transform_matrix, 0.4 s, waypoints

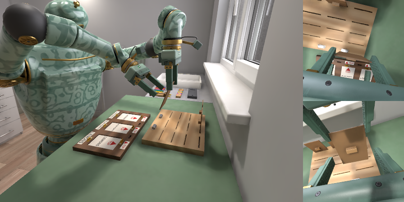R 594 79 201, 79 22 -57, 27 -96 0, 87. L 646 97 228, 7 2 -100, 28 -96 0, 75. Base. Camera 926 -443 377, -53 78 -34, 82 57 2
right matrix: 0.552 0.272 0.788 0.594 0.154 -0.962 0.224 0.079 0.819 -0.002 -0.573 0.201; gripper: 0.087
left matrix: 0.959 0.275 0.069 0.646 0.275 -0.961 0.020 0.097 0.072 -0.001 -0.997 0.228; gripper: 0.075
base: 0.000 0.000 0.000

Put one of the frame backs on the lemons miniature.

right matrix: 0.552 0.272 0.788 0.628 0.155 -0.962 0.224 0.092 0.820 -0.001 -0.573 0.198
left gripper: 0.070
